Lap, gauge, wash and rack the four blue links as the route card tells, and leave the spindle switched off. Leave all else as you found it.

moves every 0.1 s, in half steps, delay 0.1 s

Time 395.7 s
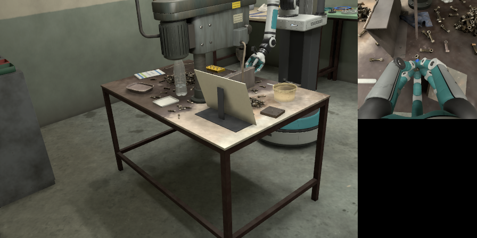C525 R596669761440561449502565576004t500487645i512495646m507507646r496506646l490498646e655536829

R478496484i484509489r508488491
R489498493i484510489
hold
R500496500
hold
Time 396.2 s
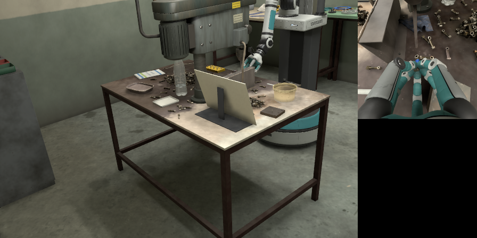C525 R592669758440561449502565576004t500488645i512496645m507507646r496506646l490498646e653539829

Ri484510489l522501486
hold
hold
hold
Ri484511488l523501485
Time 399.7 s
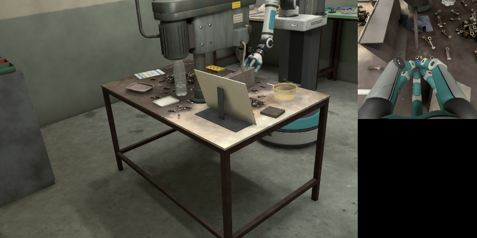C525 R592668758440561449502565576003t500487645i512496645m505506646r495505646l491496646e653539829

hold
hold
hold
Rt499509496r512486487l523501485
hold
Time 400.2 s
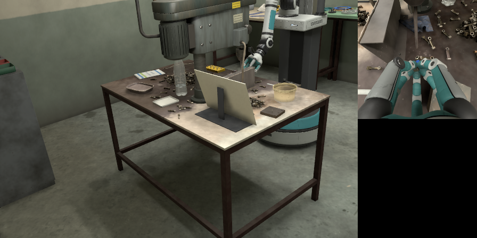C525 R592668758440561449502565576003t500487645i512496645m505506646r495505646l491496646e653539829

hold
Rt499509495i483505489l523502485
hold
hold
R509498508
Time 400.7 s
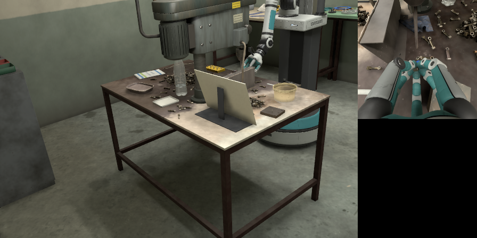C525 R592668758440561449502565576002t500486646i512496645m505505645r494504645l491495646e653539829

R518498515
R530496521503498501500t499510495i483506489l522504485
R539494527506494504500
R534486526520484516500
R522478520535474528500
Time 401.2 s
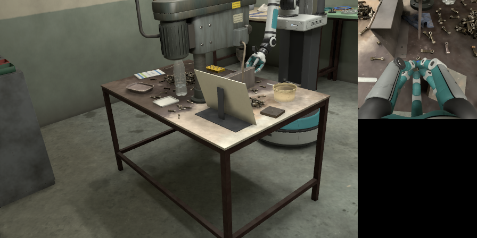C525 R599668762439561449497562578002t500486646i512496645m505505645r494504645l491495646e656536829

R509472514546464537500
R499468509552458541500
R487470517555458543500
R474474530556458540500
R457482548553462537500t499509494i482506488l522504485
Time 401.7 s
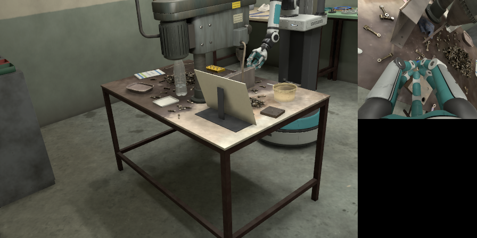C525 R599660767434560455451512586002t500486646i512496645m505505645r494504645l491495646e660530831

R442492566544468531500
R433500578541472526500
R428504581538472525500
R427504582538472525500
R427504582538474525500t499509495i482507488l521505486
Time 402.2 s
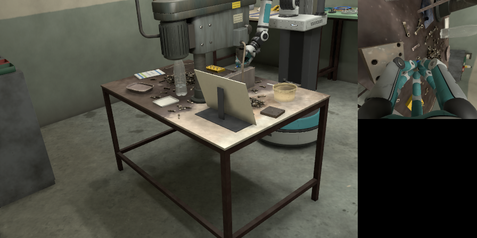C525 R581660786431559459431463563002t500486645i512495645m505505645r494504645l491495646e650528839

R432504578542474524500
R438508572547470526500
R449512560553464531500
R460518545563460536500
R471520533570456538500
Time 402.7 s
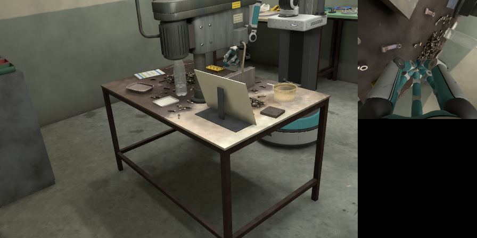C525 R564663804427558464434426516002t500486645i512496645m505505645r494504645l490495646e638530849

R479524526571456535500
R486522520556466527500
R491516511533482516500
R496518508518490509500
R498522505513492506500t499509496i481507487l521505486
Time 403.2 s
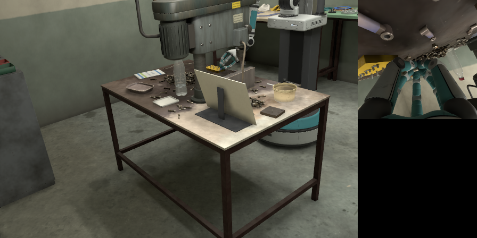C525 R559669810423556469458419459002t500486645i512496645m505505645r494504645l490495646e633537848

R498522505510494503500
R499516504t499509495i483506489
R501508504
R503502501t499509495m489487489r512488489l520505487
R501498502501500502500t500504498i492503495m495494495r506494495l510503494
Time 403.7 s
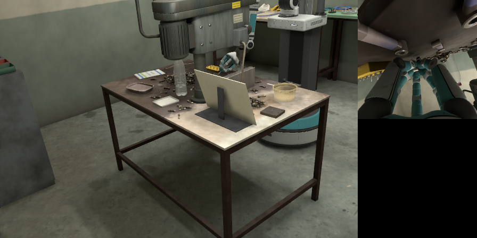C525 R558674810423556470461421453002t500486646i512496645m505505645r494504645l490495646e631541847

R501498502t500500501i499500500m500499500r500499500l501500500
Rt500499500i501500500m500501500r499500500l500499500
Rr500500499l500500499
Rt500499499i500500499m500500499r500500499l500500499
Rt500499499i501500499m501501499r500501499l499500499
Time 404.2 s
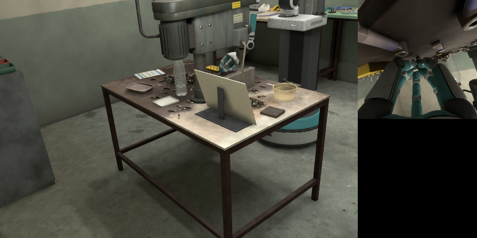C525 R559674810422555470462420453007t500484646i514495646m506507646r493505646l488495647e631541847

Rt500497499i502499499m502502499r499502499l498499499
Rt500497500i501500500
Rt500498500m501501500l499500500
hold
Rt500496501i504499501m504506501r496507501l494499500
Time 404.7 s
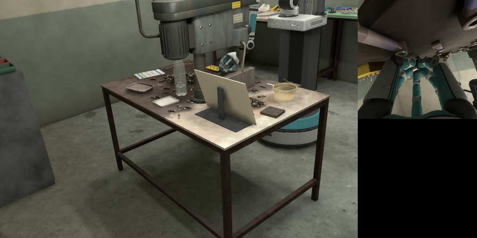C525 R559674810422555470462420453012t500481646i515494645m508509645r492508645l486493647e631541847

R501496502t500493501i507498501m506510501r494511501l491499500
Ri507498501
R501494502t500496500r497507501
R501494502m502503500
Rm501502500
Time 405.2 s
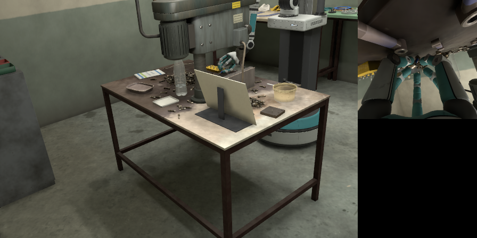C525 R558673810422555470462420453032t500474647i522492647m514518646r486518646l478492647e631541847

R501498502i501500500
Rt500501500
Rt500502500
hold
hold
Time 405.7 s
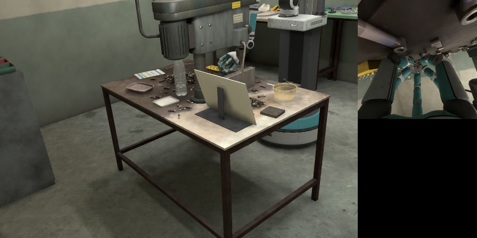C525 R559673810422555470462420453033t500475646i523492647m514520646r486519646l477492647e631541847

hold
hold
R503494503
R506490504
R510484505
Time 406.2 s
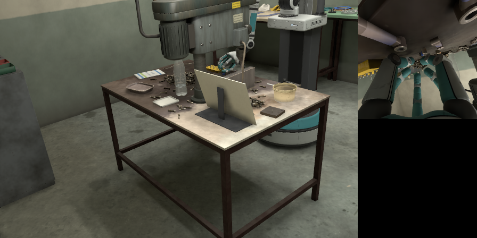C525 R559672810422555470462420453032t500476646i523492647m515520646r486519646l477492647e632540847

R513480506
R513470506
R515464507
R513464506
R509474508
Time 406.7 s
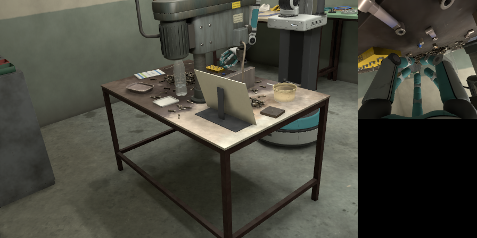C525 R563665812422555470462420453032t500476646i523492647m515520646r486519646l477492647e635534849

R504488505
hold
R501498502
hold
hold
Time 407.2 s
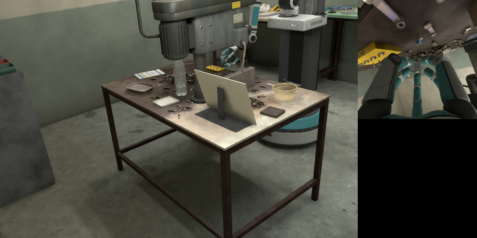C525 R563663812422555470462420453032t500476646i523492647m515520646r486519646l477492647e636531850

hold
hold
hold
hold
hold
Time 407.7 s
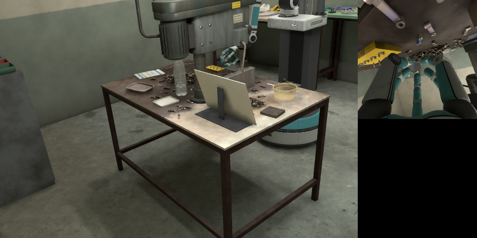C525 R563663812422555470462420453032t500476646i523492647m514520646r486519646l477492647e636531850

hold
hold
hold
hold
hold
